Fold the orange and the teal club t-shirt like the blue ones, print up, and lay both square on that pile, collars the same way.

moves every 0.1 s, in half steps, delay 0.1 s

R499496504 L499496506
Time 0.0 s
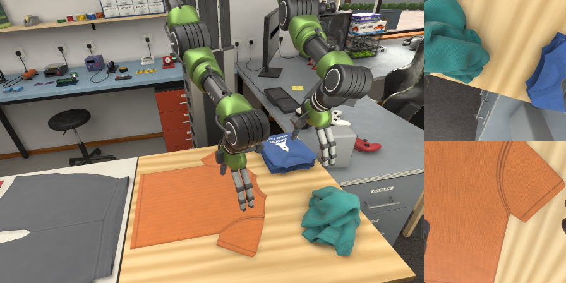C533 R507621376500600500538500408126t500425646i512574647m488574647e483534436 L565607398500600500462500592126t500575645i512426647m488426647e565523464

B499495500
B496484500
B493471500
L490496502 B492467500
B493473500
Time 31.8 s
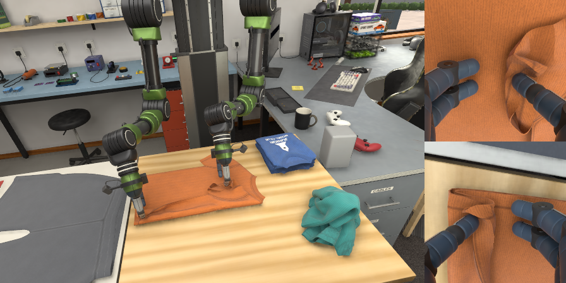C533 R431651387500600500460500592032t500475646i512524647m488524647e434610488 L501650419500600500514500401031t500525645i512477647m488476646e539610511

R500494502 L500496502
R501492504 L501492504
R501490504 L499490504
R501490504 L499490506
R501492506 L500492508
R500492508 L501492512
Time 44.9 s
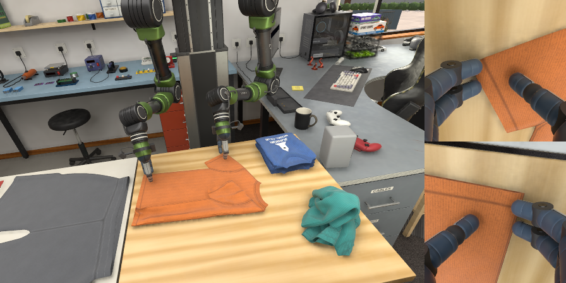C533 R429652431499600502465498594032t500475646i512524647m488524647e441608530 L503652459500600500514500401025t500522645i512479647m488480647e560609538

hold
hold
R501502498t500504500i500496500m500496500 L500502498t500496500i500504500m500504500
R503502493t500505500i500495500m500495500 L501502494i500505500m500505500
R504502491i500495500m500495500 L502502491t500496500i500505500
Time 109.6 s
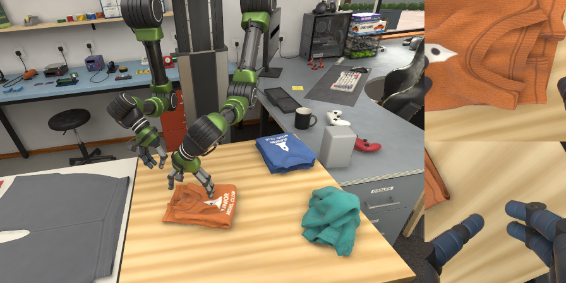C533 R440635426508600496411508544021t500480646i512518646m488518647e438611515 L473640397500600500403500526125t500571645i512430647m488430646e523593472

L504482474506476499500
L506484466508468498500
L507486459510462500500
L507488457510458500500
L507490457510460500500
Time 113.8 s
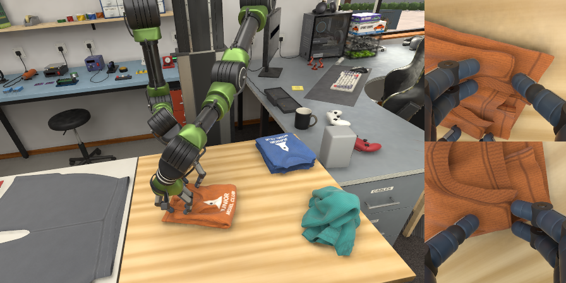C533 R471646410501599487407506536031t500475646i512523647m488523647e436611506 L463646381512599512401512504031t500525645i512477646m488476647e510566450

R500518502 L503518503
R502516501 L503516505
R500514502 L504512507500500500500
L504508507
R500504502
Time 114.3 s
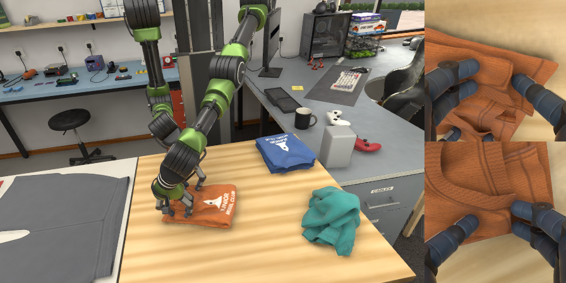C533 R471650410501599487407506536031t500475646i512523647m488523647e435611507 L464650381512599512401511504031t500525645i512477646m488476647e509561447

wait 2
Li500499500
Rt500500499
hold
Rt500505500i500496500m500495500 Lt500496500i500503500m500505499
Rt500504500i500495500 Lt500495500i500504500m500506499
Rt500504500m500495500 Li500504500
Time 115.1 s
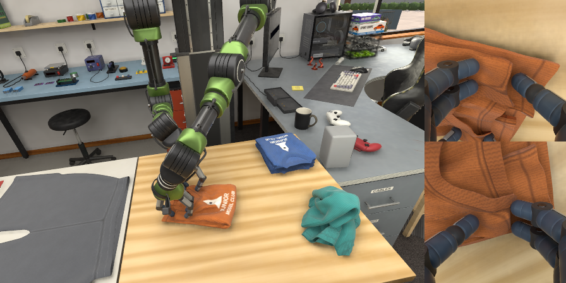C533 R471650410501599487407506536030t500476645i512523647m488522647e435611507 L464650382512599512401512504030t500524645i512477646m488477647e509559446

Rt500505500i500495500m500494500 Lt500495500i500504500m500505500
Ri500495500m500494500 Lt500495500i500505500m500504500
Rt500505500i500495500m500494500 Lt500495500m500504500
Rt500505500i500495500m500494500 Lt500495500i500505500m500505500
Rt500505500i500495500m500494500 Lt500495500i500505500m500505500
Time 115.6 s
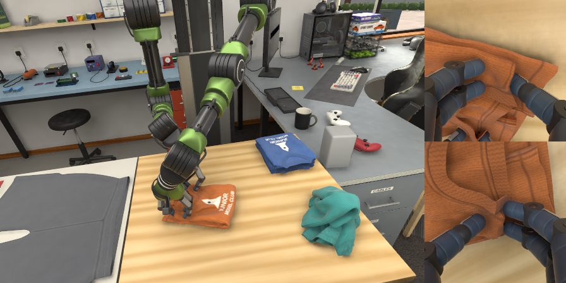C533 R471650410501599486407506536015t500482646i512515647m488514647e435611507 L464650382512599512401512504016t500516645i512482647m488484646e509559446

Rt500505500i500495500m500494500 Lt500495500i500505500m500505500
Rt500506500i500495500m500494500 Lt500495500i500505500m500505500
Rt500506500i500494500m500493499 Lt500495500i500506500m500505500
Rt500507500i500494500m500492499 Lt500495500i500506500m500505500
Rt500505499i500494500m500492499 Lt500495500i500506500m500505500
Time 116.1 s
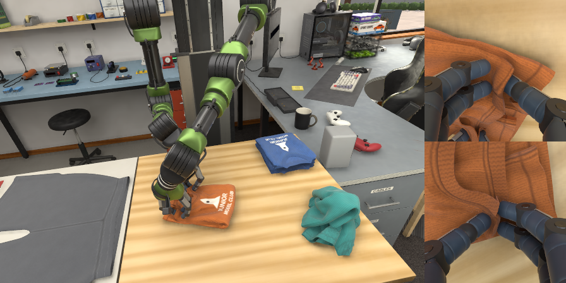C533 R471650410501599486407506536004t500488646i512509647m488508648e435611507 L464650382512599512401512504003t500509646i512488647m488491647e509559446

Rt500502498i500493499 Lt500495500i500507499m500505500
Rt500505498i500497499m500495498 Lt500494500i500508499m500506500
Rt500516493i500491495m500488494 Lt500498499i500508499m500507499
Rt500525488i500485492m500481490 Lt500496498i500504498m500504498
Rt500530482i500480488m500476486 Lt500485493i500512494m500512494
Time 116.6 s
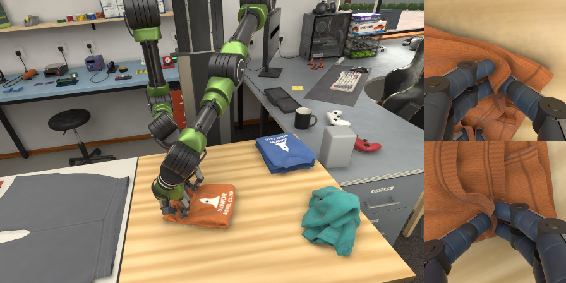C533 R471650410501599486407506536000t500489647i512505647m488505648e435611507 L464650381512599512401512504000t500507647i512491649m488493649e509559446

Rt500529483i500480489 Lt500476487i500519490m500519490
Lt500470482i500524488m500524487
hold
Li500523488
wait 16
R504494501 L502494501500500502500
R506490501500500502500 L504490501
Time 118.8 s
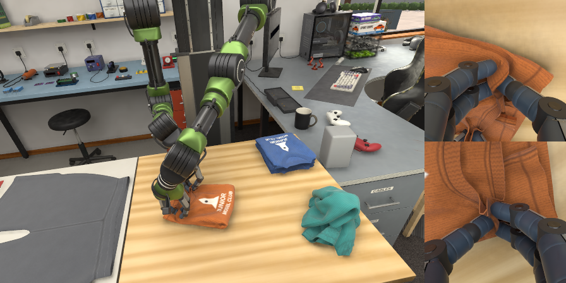C533 R471650410501599486407506536000t500491646i512504646m488505648e435611507 L464650382512599512401512504000t500505646i512493647m488494648e509559446

R508482500 L508482498499498504500
R510476500 L512476499499496506500
R511472502500500502500 L516472500500496508500
R513470501 L517466502500496508500
R513470501500500502500 L517468502500496508500
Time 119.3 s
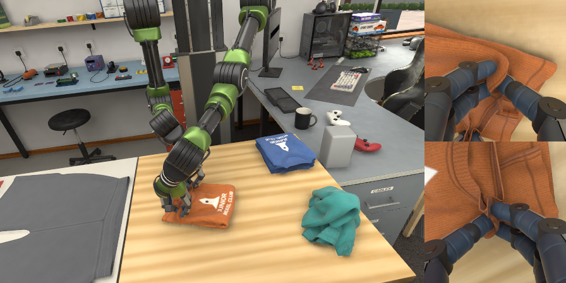C533 R473646409500599487407505536000t500491646i512504646m488505648e436611505 L465646381508599512400508502000t500505646i512493647m488494648e512567450

R512470499500502502500 L515468501499496506500
R510474500 L512474499
R508480500500500502500 L511478502501498504500
hold
L505492503
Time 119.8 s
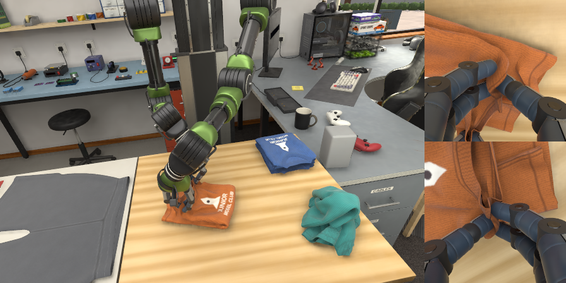C533 R474641409499599487407503536000t500491646i512504646m488505648e436611503 L467641380504599512400504500000t500505646i512493647m488494648e515573453

hold
hold
R504492501 L504492501
R508486500500500502500 L510486500500498500500
R513478501 L514478499
R515476501 L516474500500496502500
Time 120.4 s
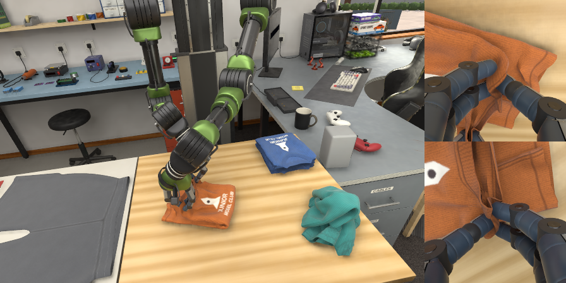C533 R475640409498599487407503536000t500491646i512504646m488505648e437611502 L468640380504599512400504499000t500505646i512493647m488494648e516574453

R514472499500500502500 L518470500499496502500
R516470498501500504500 L520470499499496502500
R520468497 L522468497499496502500
R522468499 L524466497500496502500
R524466497500500502500 L526464496500494502500
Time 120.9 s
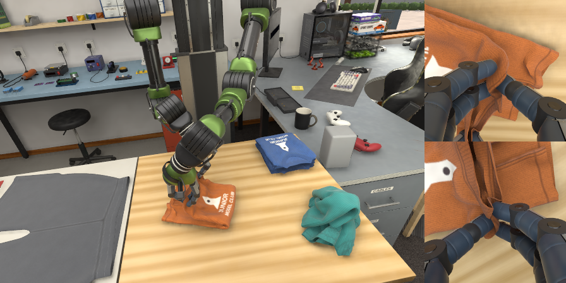C533 R478634408496599488407501536000t500491646i512504646m488505648e438611498 L472634379502599512400502496000t500505646i512493647m488494648e519577454

R524464498 L528464498500494502500
R526464498500498502500 L528464498501494504500
R528464498 L530464497
R528466496 L530464497500494502500
R530466495 L532464497500494502500
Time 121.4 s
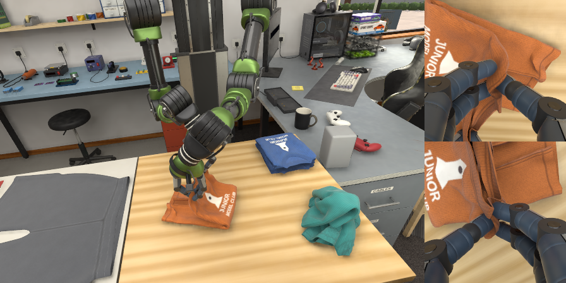C533 R483627408495599488406500535000t500491646i512504646m488505648e441610493 L477627378499599512400500493000t500505646i512493647m488494648e522578455

R530466495 L532466497499494502500
R532466497500498500500 L532466497499496502500
R532466497 L532468497500496502500
R532468497 L532468495500496502500
R532470497 L532472495500496502500
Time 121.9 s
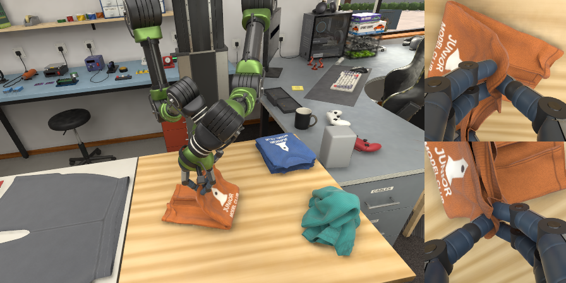C533 R489621406495599488406500534000t500491646i512504646m488505648e444609487 L484620377497599512401499489000t500505646i512493647m488494648e525580455

R530474497 L530472495499494502500
R530476497 L528476498
R528478498500498500500 L527478500500496502500
R526478496 L524480498
R520482497 L520482497500498502500
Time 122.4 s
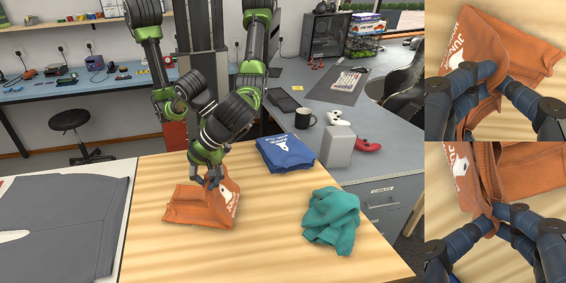C533 R496616405495599488406499534000t500491646i512504646m488505648e448608482 L489615376495599512401497486000t500505646i512493647m488494648e528580454

R514488499 L514488499
L506492501500498500500
hold
hold
hold
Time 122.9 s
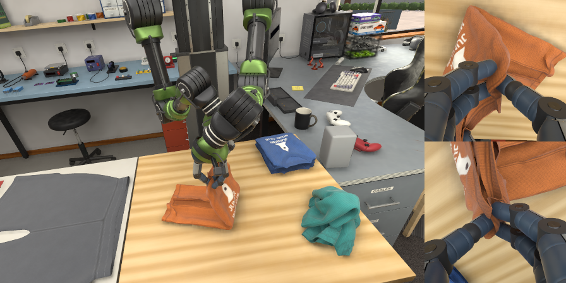C533 R498614405495599488406499533000t500491646i512504646m488505648e450607480 L492614375495599512401497485000t500505646i512493647m488494648e530579454

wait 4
R506488501 L507488503
R513478501 L513478501498498500500
R518468500 L518470500
R518466500 L520468499500496500500
R518466498 L518468500
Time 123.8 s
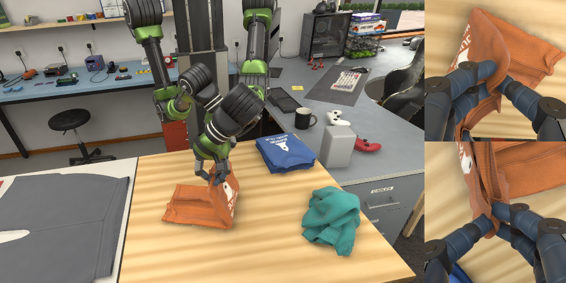C533 R500611404495599488406499533000t500491646i512504646m488505648e451606479 L493611375495599511401497484000t500505646i512493647m488494648e530579454

R514468499 L516468498500496500500
R512472499 L512470499
R511474502 L508474500
R507480503 L505480503
R504484501 L503484503
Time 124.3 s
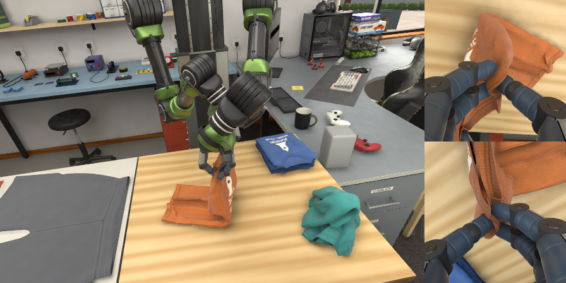C533 R502605404495599488406499533000t500491646i512504646m488505648e454604475 L496605374494599511402497482000t500505646i512493647m488495648e531578452

R500490502
R497496503 L497494503
R489504505 L488504503501500498500
R479512507500500498500 L479512505501502498500
R469522507 L469522507501504496500
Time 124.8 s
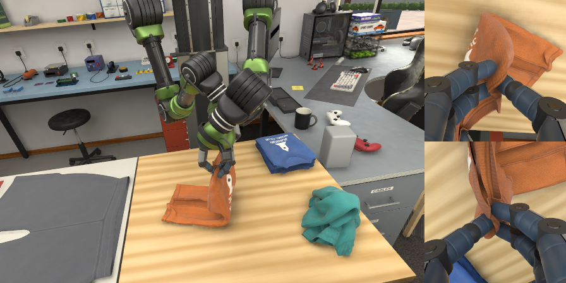C533 R502604404495599488406499533000t500491646i512504646m488505648e455604474 L496604375495599512402497482000t500505646i512493647m488495648e531578452

R461528509 L461528509
R459532509500500498500 L459530509499504496500
R459530509 L459532509499506496500
R463532509500500498500 L463532509499506496500
R465532508500500498500 L467532510499506496500
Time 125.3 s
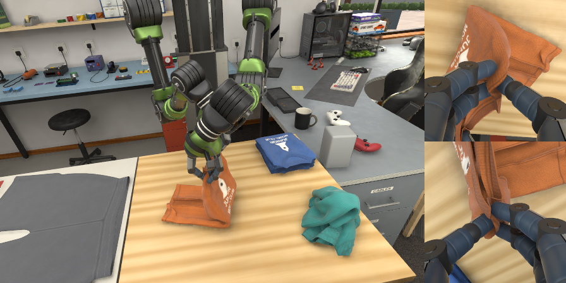C533 R494610405497599488406501533000t500491646i512504646m488505648e449606479 L488610376498599512401500485000t500505646i512493647m488495648e527578453

R469532507 L469532509501506496500
R469532509500500498500 L469532509
R469534507498500499500 L469532507500506498500
R469536507497500497500 L469534507500506498500
R471534507 L471534507500506498500
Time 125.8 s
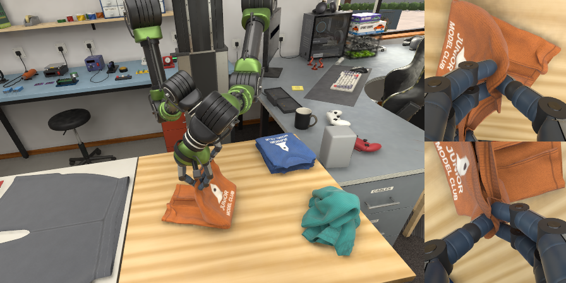C533 R487617406498599488406503533000t500491646i512504646m488505648e444609486 L481617377501599512401502489000t500505646i512493647m488494648e524577453

R473534508 L473534508500506498500
R473534508500500498500 L473534508500506498500
R475534508 L475534508
R477532507499500496500 L477532505500504498500
R479532505 L479530507500506498500
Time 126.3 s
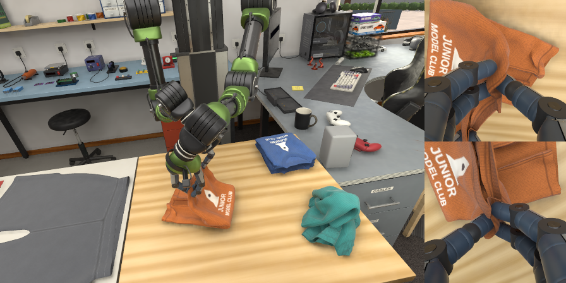C533 R482624408500599487406505533000t500491646i512504646m488505648e440610492 L476624378503599513400504493000t500505646i512493647m488494648e521577454

R481530505 L481528506
R481528506 L483526506500504498500
R487518505498500499500 L489518505
L495508503500502500500
hold
